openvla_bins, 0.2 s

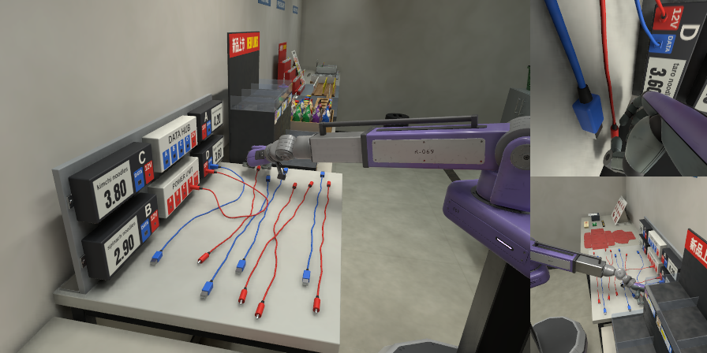R -24 -35 1350, 8 25 97, -99 -5 9, 7, tips 18 29 104, 18 67 105, 7 36 87, -9 32 79, -18 32 70. Base. Camera 1354, 2 -92 -39

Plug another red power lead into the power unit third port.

128 131 132 127 129 127 20 128 128 128 128 128 128 128 128 128 128 128 128 128 128 128 128 128 128
